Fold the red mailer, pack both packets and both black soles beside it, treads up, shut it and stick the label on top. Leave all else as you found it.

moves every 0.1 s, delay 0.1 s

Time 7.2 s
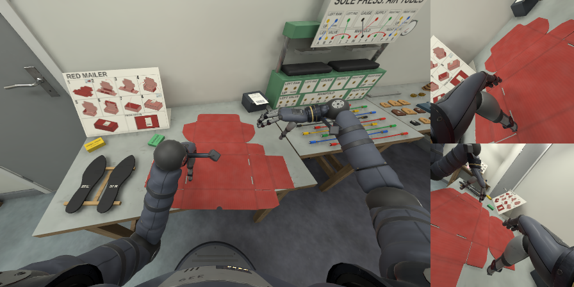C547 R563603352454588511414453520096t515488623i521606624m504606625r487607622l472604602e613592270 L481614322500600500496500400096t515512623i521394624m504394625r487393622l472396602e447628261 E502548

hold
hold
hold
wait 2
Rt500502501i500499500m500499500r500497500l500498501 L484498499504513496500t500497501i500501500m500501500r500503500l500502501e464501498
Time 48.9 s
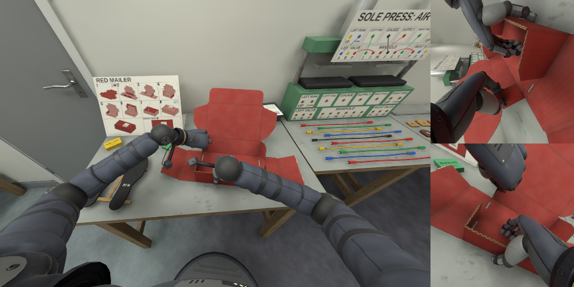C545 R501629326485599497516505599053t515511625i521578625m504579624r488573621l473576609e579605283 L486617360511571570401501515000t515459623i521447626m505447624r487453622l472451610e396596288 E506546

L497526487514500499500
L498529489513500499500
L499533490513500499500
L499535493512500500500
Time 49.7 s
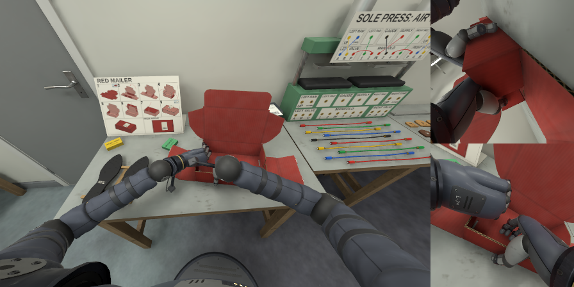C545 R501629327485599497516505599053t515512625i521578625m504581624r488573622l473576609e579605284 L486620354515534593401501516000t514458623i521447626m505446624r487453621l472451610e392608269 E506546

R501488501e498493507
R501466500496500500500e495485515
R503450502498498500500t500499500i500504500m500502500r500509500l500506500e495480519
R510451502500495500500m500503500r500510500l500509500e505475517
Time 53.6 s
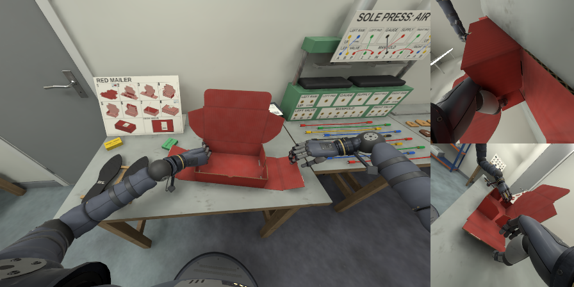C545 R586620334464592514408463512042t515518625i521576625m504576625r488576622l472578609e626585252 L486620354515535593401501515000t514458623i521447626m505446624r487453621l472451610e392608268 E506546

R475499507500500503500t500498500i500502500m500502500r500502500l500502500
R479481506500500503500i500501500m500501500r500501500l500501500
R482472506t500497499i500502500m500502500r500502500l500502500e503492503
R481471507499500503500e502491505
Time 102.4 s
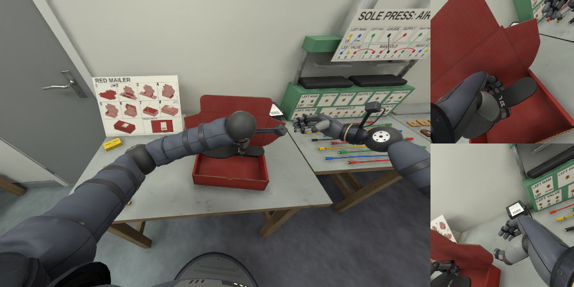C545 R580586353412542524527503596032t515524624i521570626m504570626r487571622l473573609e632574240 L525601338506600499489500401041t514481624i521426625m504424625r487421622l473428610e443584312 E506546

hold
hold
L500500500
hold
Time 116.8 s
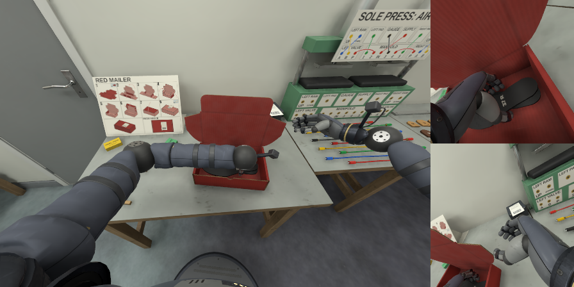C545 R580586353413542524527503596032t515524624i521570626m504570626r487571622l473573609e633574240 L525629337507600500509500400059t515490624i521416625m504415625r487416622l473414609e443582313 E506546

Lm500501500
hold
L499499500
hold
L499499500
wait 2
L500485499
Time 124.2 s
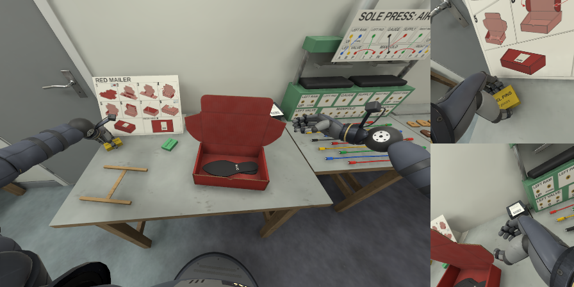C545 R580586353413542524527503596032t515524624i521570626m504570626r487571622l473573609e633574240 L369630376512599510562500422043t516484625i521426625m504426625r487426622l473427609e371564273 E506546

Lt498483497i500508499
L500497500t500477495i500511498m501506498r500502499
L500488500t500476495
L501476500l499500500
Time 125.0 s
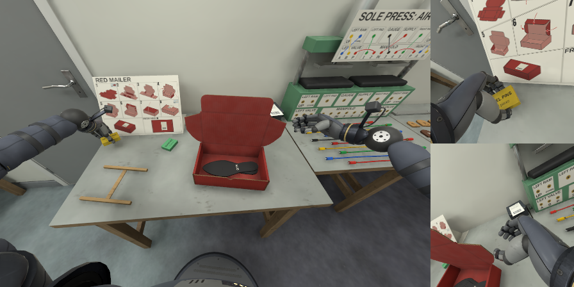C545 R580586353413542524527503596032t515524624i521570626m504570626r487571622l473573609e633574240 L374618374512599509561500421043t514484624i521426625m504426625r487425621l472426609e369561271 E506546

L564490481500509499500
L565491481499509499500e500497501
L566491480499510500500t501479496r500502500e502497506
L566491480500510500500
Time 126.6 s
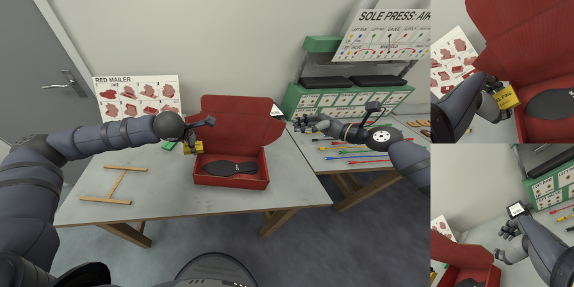C545 R580586353413542524527503596032t515524624i521570626m504570626r487571622l473573609e633574240 L483601341515599502511500401043t515484624i521426625m504426625r487425622l472426609e399564304 E506546

L568507496500510499500e558505524
Re501497500 L567509498500510500500e558505519
L567510497500509500500e558504514
L563509497501508499500
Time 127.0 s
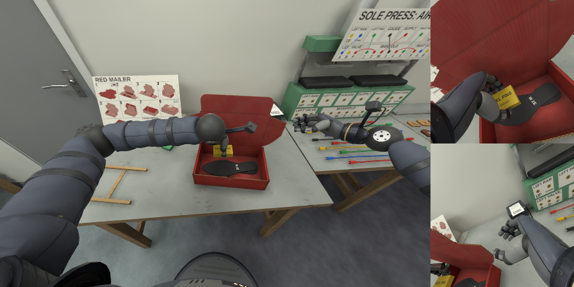C545 R580585353413542524527503596032t515524624i521570626m504570626r487571622l473573609e633574240 L512603338515599499497499400043t515484624i521426625m504426625r487425622l472426609e423566315 E506546

L539506498501506499500
L513502500
hold
hold
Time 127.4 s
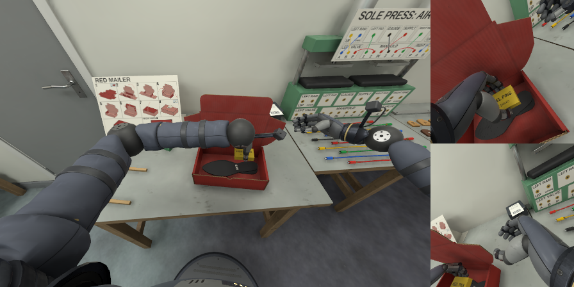C545 R580586353413542524527503596032t515524624i521570626m504570626r487571622l473573609e632573240 L530606337515599498488500401043t515484624i521426625m504426625r487425622l472426609e438568317 E506546

hold
hold
L500514500500502500500
L498529500500503500500
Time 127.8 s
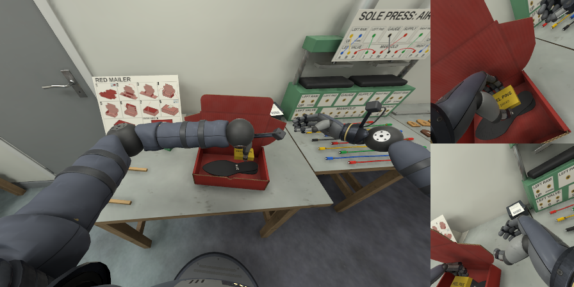C545 R580586353413542524527503596032t515524624i521570626m504570626r487571622l473573609e633573240 L529606338516599498488500401043t515484624i521426625m504426625r487425622l472426609e438568317 E506546

L497538500500503500500
L499536500e497516495
L500529499500500500500
L500519499t500485498i500508499m500504499r500501500
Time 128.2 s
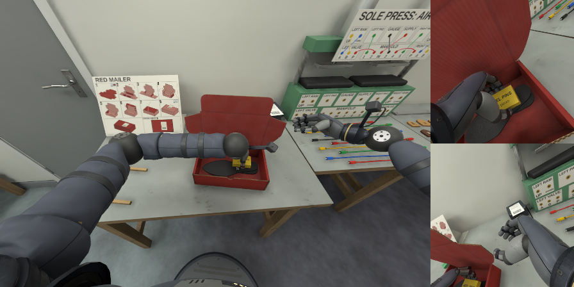C545 R580586353413542524527503596032t515524624i521570626m504570626r487571622l473573609e633573240 L529620337515599497485500401043t515484624i521426625m504426625r487425622l472426609e436575315 E506546

L500509499t500495500i500503500m500502500
L500503500t500501500i500499500m500499500r500499500l500499500
L500500500t500502500i500498500m500498500r500498500l500497500
Lt500503500i500496500m500496500r500496500l500496500
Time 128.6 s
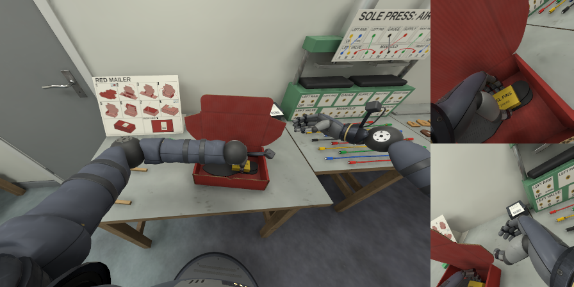C545 R580586353413542524527503596032t515524624i521570626m504570626r487571622l473573609e633573240 L529626337516599497485500401045t515485625i521425626m504425626r487425622l473426609e436578314 E506546

Lt500504500i500496500m500496500r500495500l500495500
Lt500507500i500492500m500491500r500491500l500490500
Lt500504500i500493500
hold
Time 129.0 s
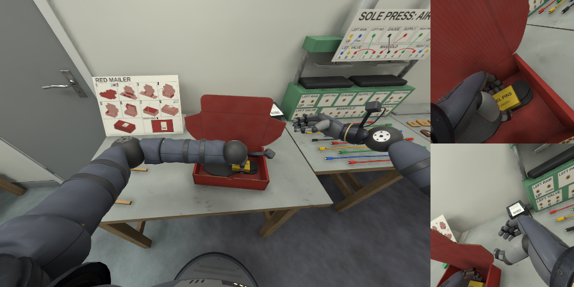C545 R580586353413542524527503596032t515524624i521570626m504570626r487571622l473573609e633573240 L529626337516599497485500401055t515490625i521419626m504419626r487419622l473418610e436578314 E506546

Ll500498500
hold
Lr501500500
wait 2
L500479499
L500459499
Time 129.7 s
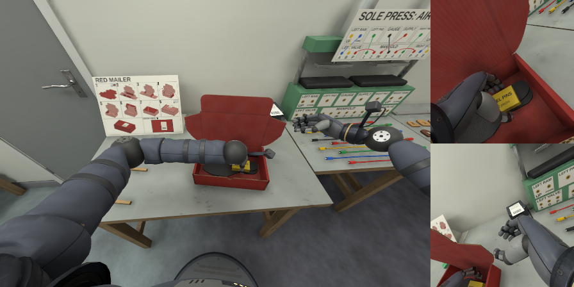C545 R580586353413542524527503596032t515524624i521570626m504570626r487571622l473573609e633573240 L529626337516599497485500401062t514492625i521415626m504414626r488414622l472412609e436578314 E506546

L500449499e501472508
L495453498t500502500i500498500m500499500r500498500l500498500
L473470498500502501500
L449490498500504502500t500503500i500497500m500497500r500497500l500498499
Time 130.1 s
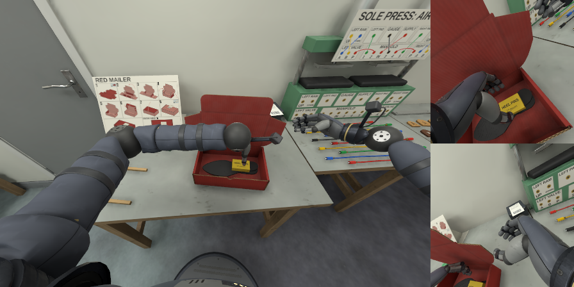C545 R580586353413542524527503596032t515524624i521570626m504570626r487571622l473573609e633573240 L528607337516599498485500401063t515492625i521414626m504414626r488414622l472411609e436568317 E506546

L435500498500504503500e437496485
L433501498501504503500t501503500i500497500m500496500r500497500l500496499e435494479
L436500497501504503500e435493473
L437500497500504503500t500504500i500497500m500497500r500496500l499494498e439493467
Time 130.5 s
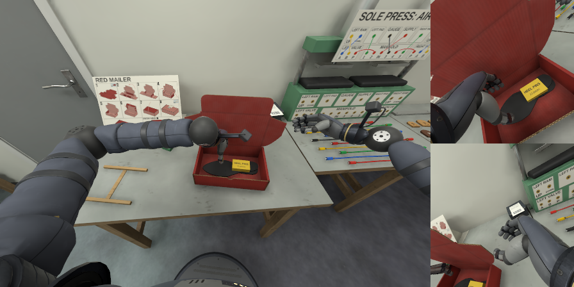C545 R580586353413542524527503596032t515524624i521570626m504570626r487571622l473573609e633573240 L504604336512599498479501402069t515495625i521411626m504411626r488411622l473412609e412566311 E506546

L437500498500505503500e442491461
L436500499500505502500t500504500i500496500m500497500r500496500l499496498
L436500502500504502500
L438502508500504503500t500503500i500496500m500496500r500496500l500496498
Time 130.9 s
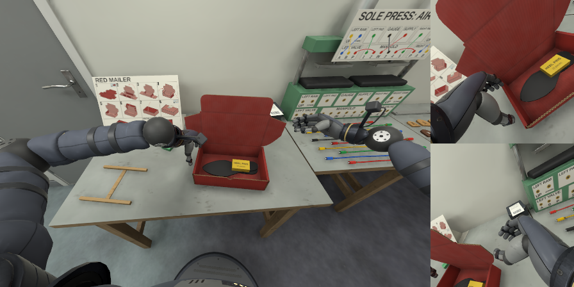C545 R580586353413542524527503596032t515524624i521570626m504570626r487571622l473573609e633573240 L476604336508600498473501404076t515499625i521408626m504408626r488407622l472406608e386562295 E506546

L447506524501505503500
L457511540501505503500t500503500i500497500m500496500r500497500l499494497
L468514552501505503500
L476515558501504503500t500503500i500497500m500497500r500497500l499494498e511502516
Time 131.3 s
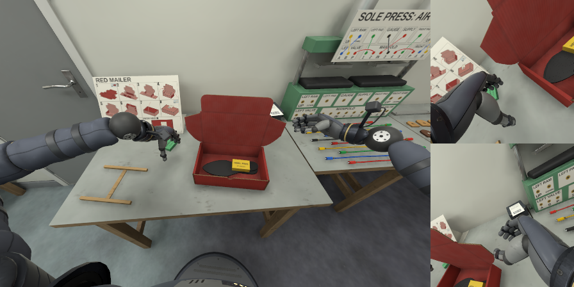C545 R580586353413542524527503596032t515524624i521570626m504570626r487571622l473573609e633573241 L453607346505600499466500406084t515503625i521403626m504404626r488403622l473406607e374560281 E506546

L480515559501504503500e516504522
L483513555501504503500e518505523
L490509535e513503516
L497503513
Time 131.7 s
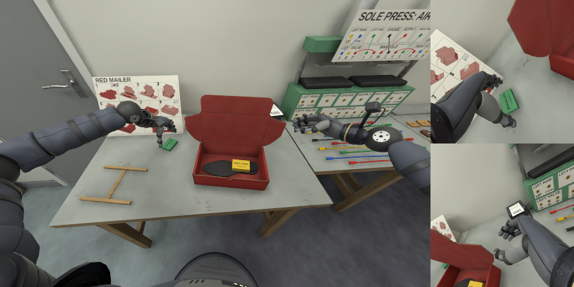C545 R580586353413542524527503596032t515524624i521570626m504570626r487571622l473573609e633573240 L444613370501600499460499408090t515506625i521400626m504401626r488400622l472400605e380562288 E506546

hold
hold
hold
hold
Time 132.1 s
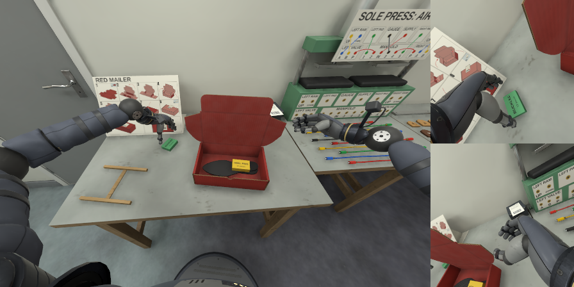C545 R580586353413542524527503596032t515524624i521570626m504570626r487571622l473573609e633573241 L443614373500600500460500408090t515506625i521400626m504401626r488400622l472400604e381562290 E506546

hold
L500500500
hold
hold
L500516501500501500500
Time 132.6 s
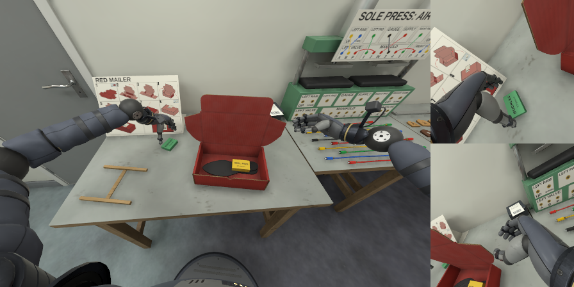C545 R580586353413542524527503596032t515524624i521570626m504570626r487571622l473573609e633573240 L443614373500600500460500408090t515506625i521400626m504401626r488400622l472400604e381562290 E506546

L500531502
L500536502
L499531501
L499521500
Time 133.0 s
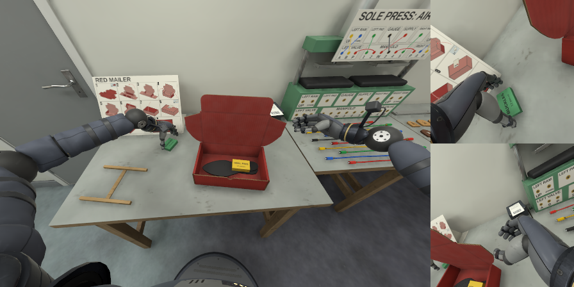C545 R580586353413542524527503596032t515524624i521570626m504570626r487571622l473573609e633573240 L443626374500600499459499409090t515506625i521400626m504401626r488400622l472400604e383566290 E506546

L500511499
hold
hold
L500500500
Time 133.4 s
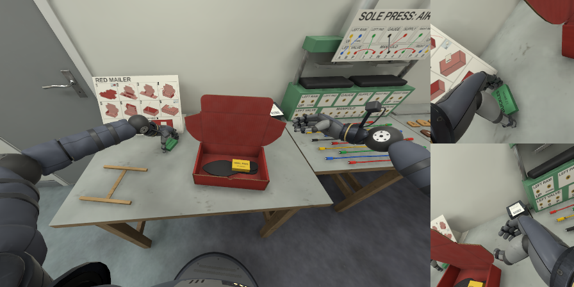C545 R580586353413542524527503596032t515524624i521570626m504570626r487571622l473573609e633573240 L443630374500600500459500409090t515506625i521400626m504401626r488400622l472400604e383568290 E506546

Lt500492500i500507500m500508500r500507500l500502501
Lt500489500i500511500m500511500r500511500l500505503
Lt500490500i500510500m500511500r500511500
Lt500490500i500510500m500510500r500510500l500507503
Lt500495500i500502500m500502500r500505500l500509502
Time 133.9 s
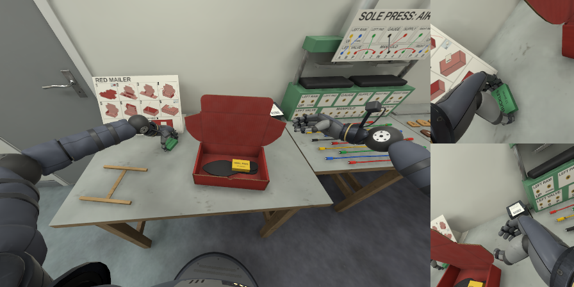C545 R580586353413542524527503596032t515524624i521570626m504570626r487571622l473573609e633573240 L443630374500600500459500409069t515495625i521411626m504412626r488411622l472406607e383568290 E506546

Lt501484499i500506500m500503499
Lt501472497i500511500m500505499r500503500l500503500
Lt501471497i500513500m500507499
Lt500471496i500516499m500510499l499500499
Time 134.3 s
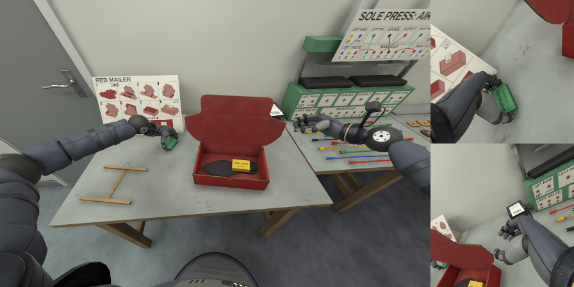C545 R580586353413542524527503596032t515524624i521570626m504570626r487571622l473573609e633573240 L443630374500600500459500409065t516492625i521412626m504412625r487413622l473417611e383568290 E506546

Ll499500498
Lm501511499
Lm501510499
hold
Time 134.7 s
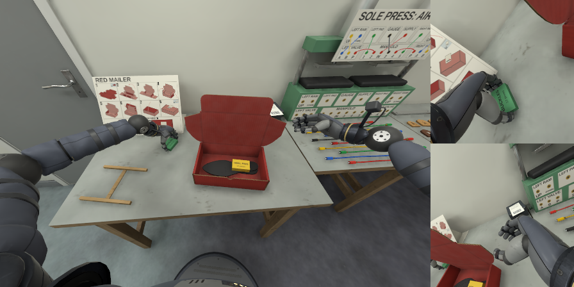C545 R580586353413542524527503596032t515524624i521570626m504570626r487571622l473573609e633573240 L443630374500600500459500409064t516492625i521413626m504413625r487413622l473418609e383568290 E506546

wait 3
L500499500
hold
Lt499471496
hold
L499498500
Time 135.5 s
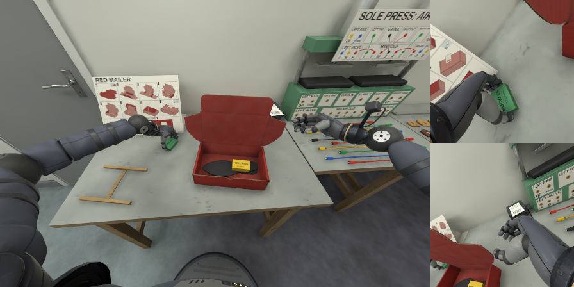C545 R580586353413542524527503596032t515524624i521570626m504570626r487571622l473573609e633573240 L443630374500600500459500409064t515492625i521413626m504413625r487413622l473417609e383568290 E506546

L499489499
L500478499
L502468495
L504464487500499500500
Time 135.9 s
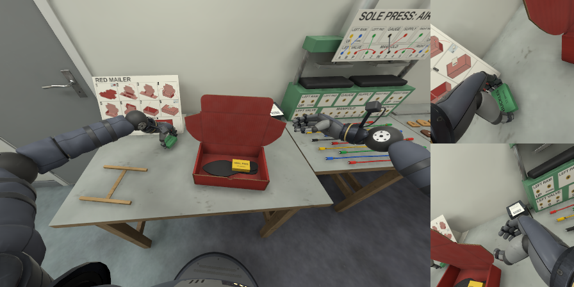C545 R580586353413542524527503596032t515524624i521570626m504570626r487571622l473573609e633573240 L443624374500600500459500409064t515492625i521413626m504413625r487413622l472417609e383567290 E506546

L508468470500497500500
L513475453500495500500e484486482
L520480446500493500500
L527483447499493500500
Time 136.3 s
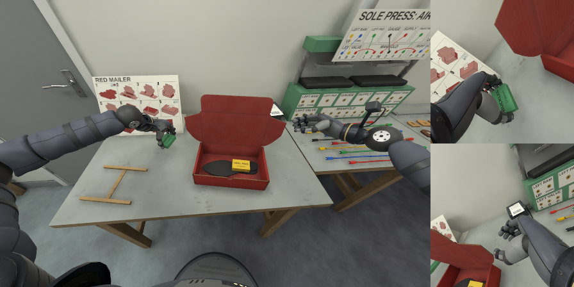C545 R580586353413542524527503596032t515524624i521570626m504570626r487571622l473573609e633573240 L447611359500600501464501407064t515492625i521413626m504413625r487413622l472417609e377561285 E506546

L539487457499493500500
L551491469499492500500
L560496481499492500500
L564499489499493500500e550508549
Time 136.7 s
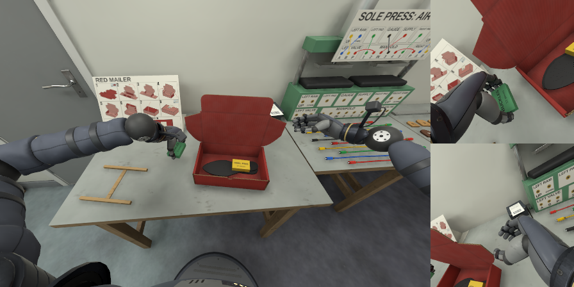C545 R580586353413542524527503596032t515524624i521570626m504570626r487571622l473573609e633573241 L465606342500600500475500403064t515492625i521413626m504413625r487413622l472417609e380561288 E506546

L565500492499494500500e558506547
L564500492500494500500e563507541
L564500492500493500500e566507535
L559501493500494500500e565505527
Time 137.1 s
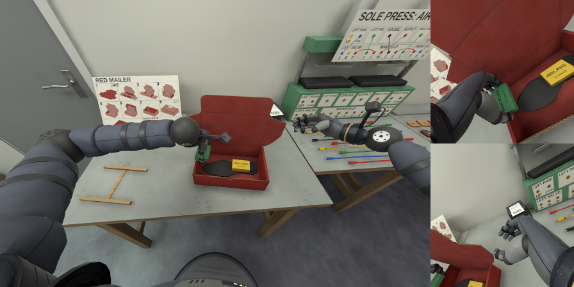C545 R580586353413542524527503596032t515524624i521570626m504570626r487571622l473573609e633573240 L492607338500600500485500401064t515492625i521413626m504413625r487413622l472417609e404565307 E506546

L537500496500496500500e541501515
L513499498
hold
hold
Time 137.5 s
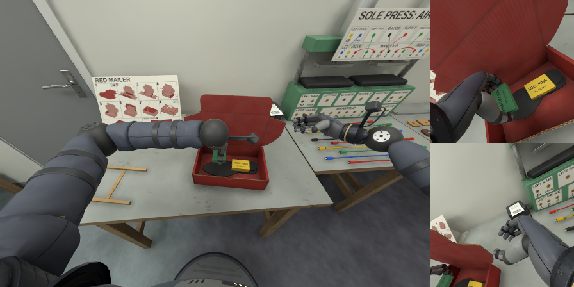C545 R580586353412542524527503596032t515524624i521570626m504570626r487571622l473573609e633573240 L505606336500600499490499400064t515492625i521413626m504413625r487413622l472417609e422565315 E506546

hold
hold
L501511498500507500500
L500524497500512500500
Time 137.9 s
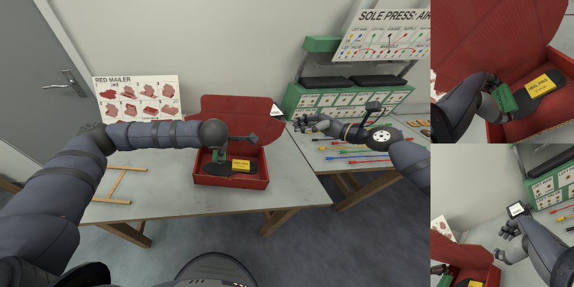C545 R580586353413542524527503596032t515524624i521570626m504570626r487571622l473573609e633573240 L505606337500600500489500401064t515492625i521413626m504413625r487413622l472417609e421565315 E506546

L499535498500509500500
L499539499
L500535499
L500524500t500478497i499512499m500507499r501503500e500509497
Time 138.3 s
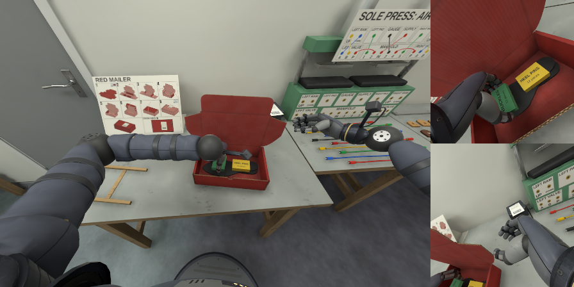C545 R580586353413542524527503596032t515524624i521570626m504570626r487571622l473573609e633573240 L505621336500600499478499402064t515492625i521413626m504413625r487413622l472417609e419572312 E506546

L500511500t500493500i500504500m500503500r500501500
L500503500t500501500i500499500m500499500r500499500l500499500
Lt500502500i500498500m500498500r500498500l500497500
Lt500502500i500496500m500496500r500496500l500496500
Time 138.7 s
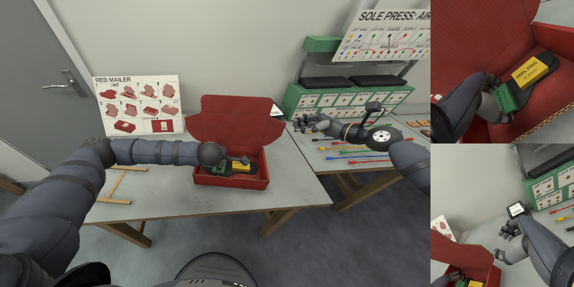C545 R580586353413542524527503596032t515524624i521570626m504570626r487571622l473573609e633573240 L505626336500600499478499402068t515495625i521412626m504412625r488412622l472416609e419575311 E506546

Lt500503500i500496500m500496500r500495500l500496500
Lt500507500i500493500m500493500r500493500l500488497
Li500495500l500490497
Ll500494498
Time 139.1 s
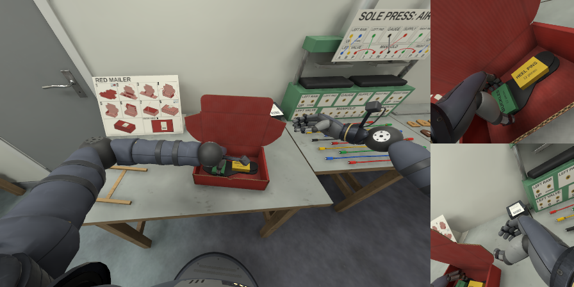C545 R580586353413542524527503596032t515524624i521570626m504570626r487571622l473573609e633573240 L505626336500600499478499402080t515500625i521405626m504406626r488405622l472405607e419575311 E506546

hold
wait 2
L500479499
L500458498
L499448498
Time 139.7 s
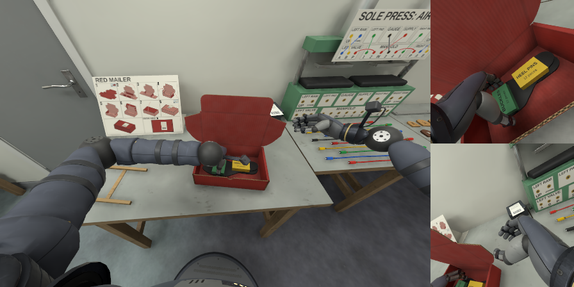C545 R580586353413542524527503596032t515524624i521570626m504570626r487571622l473573609e633573240 L505623336500600499478499402083t515503625i521404626m504404625r488404622l472403606e419574312 E506546

L497452498500500499500t500497500i500502500m500503500r500502500l500502501e498474505
L487465501500499494500t500493501i500503500m500502500
L476479504499497488500t500498500i500502500m500503500l500502501
L469486505499496485500t500498500m500501500r500503500l500503501
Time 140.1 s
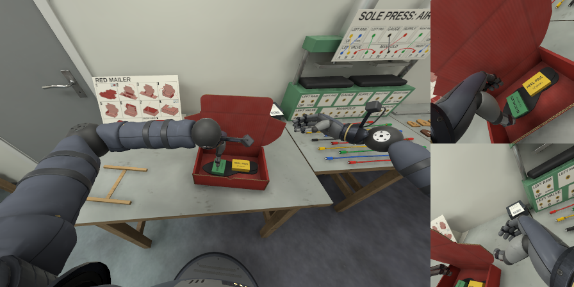C545 R580586353412542524527503596032t515524624i521570626m504570626r487571622l473573609e633573240 L503603335504600500479501402079t515500625i521406626m504406625r488405622l472404607e415565313 E506546

L468487504499496485500t500490501i500505501m500503500r500505500l500504502
L469487504499496485500t500498500i500504500m500505500r500504500
L471487504499496485500t500499499r500504500l500504501
L470487504499496485500i500501499m500505500r500504500
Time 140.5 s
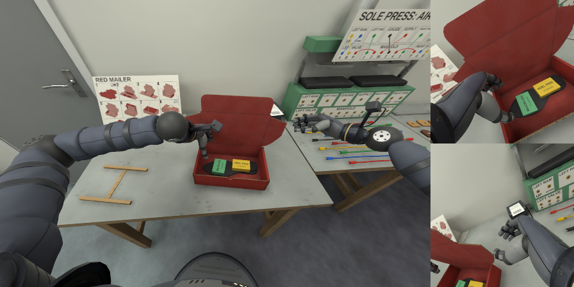C545 R580586353413542524527503596032t515524624i521570626m504570626r487571622l473573609e633573240 L491597337526597499485503401068t515493626i521410626m504409625r488410622l472408608e396566302 E506546

L469487505499496485500t500499500i500503500m500505500r500504500l500505501
L470488505499496485500t500496500i500504500m500505500r500504500e464493462
L471488505499496484500i500505500m500505500r500504500l500505500
L472489507499496484500i500504500m500504500r500504500
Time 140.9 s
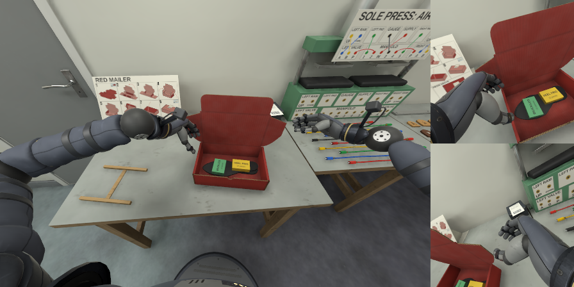C545 R580586353413542524527503596032t515524624i521570626m504570626r487571622l473573609e633573240 L479592339547589500492504400064t515493625i521413626m504415625r488414622l473413609e380565287 E506546

L474491509499496485500t500496500i500504500m500505500r500505500l500504500
L476492513499497485500t500496500i500505500
L478494516499497485500t500496500i500505500m500505500r500505500l500504500
L480496518499496485500t500496500i500505500
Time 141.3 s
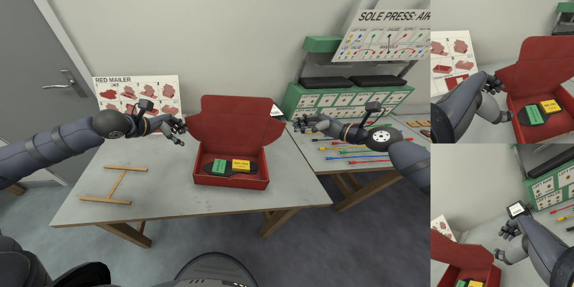C545 R580586353413542524527503596032t515524624i521570626m504570626r487571622l473573609e633573240 L469587344566576501498503400054t515489625i521419626m504421626r488420622l473418609e370562273 E506546

L483498521499496485500t500496500i500505500m500505500r500505500l500504500
L485499525500496485500t500496500i500505500l500503500
L487501528499496485500t500496500i500506500m500505500r500505500l500505500
L488502529499496484500t500495500m500503500
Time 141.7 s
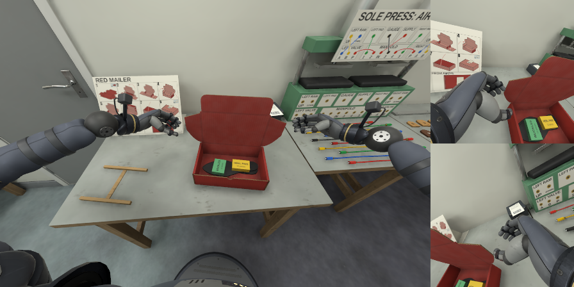C545 R580586353413542524527503596032t515524624i521570626m504570626r487571622l473573609e633573240 L462585353580559505504502400043t515484625i521425626m504426626r488425622l473423609e368562269 E506546

L489502527499496485500t500495500
L493502517500497491500t500497500i500502500m500501500
Lt500493499i500504499m500502499
L500500500t500498500i500499500m500500499
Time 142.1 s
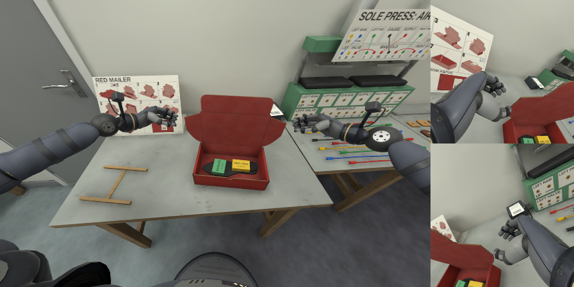C545 R580586353413542524527503596032t515524624i521570626m504570626r487571622l473573609e633573240 L458585364590543508509499400034t515479625i521430626m504429625r488428622l473426609e370566270 E506546

Li500498500m500499500
R498500500501501500500i500499500m500499500r500498500l500498500 L501500500i500499500r500502500l500502500
R489500497502502499500t501505499i500497499m500498499 L509500499t500495499i500504499m500501500
R480500494503503499500t500503501i500496500m500496500r500497500l500497500 L518500499501500500500t500496500i500503500m500503500r500504500l500503500
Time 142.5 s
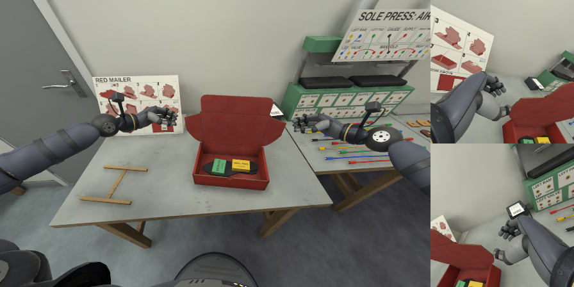C545 R579586353413542524528502596032t515524624i521570626m504570626r487570622l473572609e633573240 L458585364590542508510499400032t515477624i521430625m504429625r488429622l473427609e370566271 E506546

R478499494502504500500t500503500i500498500m500499500l500497500 L520500498501499500500t500496499i500501500m500501500l500503500
R481500496502504500500t501508498i500495499m500497499r500496500l500496500 L518500498501498500500t500492498i500503499m500502499r500504500l500505500
R483500499501504500500t500501500i500499500m500499500 L516501498500497500500t500498500i500503500m500504500e505503508
R484501500500503500500t500505499i500497499m500498499r500496500l500496500 L515502498500497500500t500499501i500503501r500504500l500504500
